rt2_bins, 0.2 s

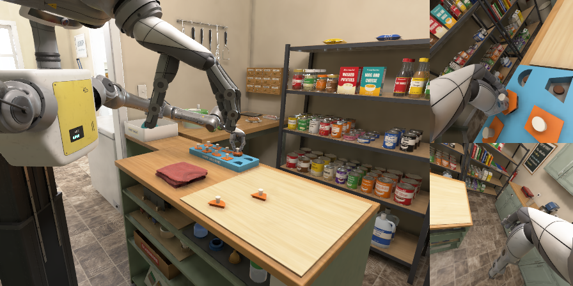R 532 -415 436, 0 0 -100, 100 0 0, 104, tips 9 -10 133, 25 112 135, 7 113 135, -11 113 131. L 683 564 73, 3 7 -100, -97 -22 -5, 8, tips 16 -37 134, 26 -61 136, 7 -60 136, -11 -47 60. Base. Camera 578 -809 515, -2 96 -28, 100 2 0

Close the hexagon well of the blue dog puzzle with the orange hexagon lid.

0 128 128 128 128 128 128 0 128 128 128 128 128 128 128 128 128 128 128 128 128 128 123 129 127 128 255 128 128 128 128 128 128 128 128 128 128 128 128 128 128 128
